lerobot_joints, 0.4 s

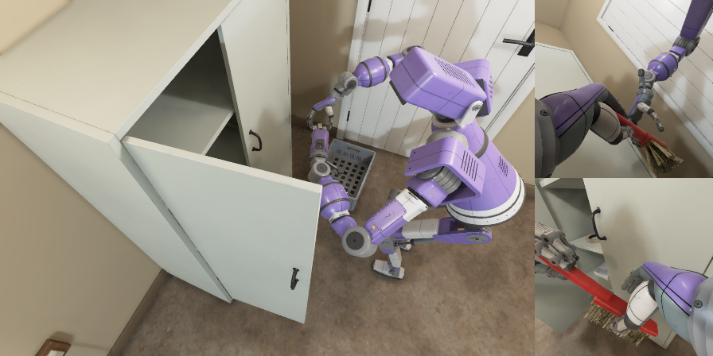R joints 92 54 -75 101 -91 36 -149, 539 -89 847, -20 59 -78, 95 31 -1, 62, tips 15 8 124, 21 84 125, 4 86 125, -12 86 122. L joints 67 49 -52 109 -47 22 101, 504 8 917, 32 -72 -62, -18 59 -78, 15, tips 18 -33 124, 18 -64 126, 4 -62 125, -12 -57 122. Torso joints 362. Camera 255 871 1992, 28 -46 -84, -90 -43 -7
{"right_j1.pos": 91.7, "right_j2.pos": 54.2, "right_j3.pos": -74.7, "right_j4.pos": 100.5, "right_j5.pos": -90.7, "right_j6.pos": 35.5, "right_j7.pos": -149.4, "right_grip.pos": 65, "right_thumb_x.pos": 15.2, "right_thumb_y.pos": 7.7, "right_thumb_z.pos": 124.4, "right_index_x.pos": 20.9, "right_index_y.pos": 83.8, "right_index_z.pos": 125.0, "right_middle_x.pos": 4.1, "right_middle_y.pos": 85.7, "right_middle_z.pos": 125.3, "right_ring_x.pos": -12.4, "right_ring_y.pos": 86.3, "right_ring_z.pos": 121.6, "left_j1.pos": 67.1, "left_j2.pos": 48.5, "left_j3.pos": -51.6, "left_j4.pos": 109.0, "left_j5.pos": -46.6, "left_j6.pos": 21.8, "left_j7.pos": 100.9, "left_grip.pos": 16, "left_thumb_x.pos": 17.7, "left_thumb_y.pos": -32.8, "left_thumb_z.pos": 123.6, "left_index_x.pos": 18.4, "left_index_y.pos": -63.5, "left_index_z.pos": 126.1, "left_middle_x.pos": 4.3, "left_middle_y.pos": -61.9, "left_middle_z.pos": 125.0, "left_ring_x.pos": -12.2, "left_ring_y.pos": -56.7, "left_ring_z.pos": 121.7, "t1.pos": 361.6}

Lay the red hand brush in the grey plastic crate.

{"right_j1.pos": 90.4, "right_j2.pos": 52.6, "right_j3.pos": -75.8, "right_j4.pos": 100.6, "right_j5.pos": -94.6, "right_j6.pos": 33.6, "right_j7.pos": -146.7, "right_grip.pos": 50, "right_thumb_x.pos": 15.2, "right_thumb_y.pos": 14.4, "right_thumb_z.pos": 124.3, "right_index_x.pos": 20.9, "right_index_y.pos": 75.2, "right_index_z.pos": 125.0, "right_middle_x.pos": 4.1, "right_middle_y.pos": 77.9, "right_middle_z.pos": 125.4, "right_ring_x.pos": -12.4, "right_ring_y.pos": 78.6, "right_ring_z.pos": 121.7, "left_j1.pos": 66.6, "left_j2.pos": 48.4, "left_j3.pos": -51.1, "left_j4.pos": 109.0, "left_j5.pos": -46.3, "left_j6.pos": 21.9, "left_j7.pos": 100.4, "left_grip.pos": 0, "left_thumb_x.pos": 16.7, "left_thumb_y.pos": -66.8, "left_thumb_z.pos": 107.6, "left_index_x.pos": 19.4, "left_index_y.pos": -34.5, "left_index_z.pos": 112.1, "left_middle_x.pos": 4.9, "left_middle_y.pos": -47.7, "left_middle_z.pos": 117.8, "left_ring_x.pos": -12.2, "left_ring_y.pos": -57.5, "left_ring_z.pos": 121.7, "t1.pos": 361.7}
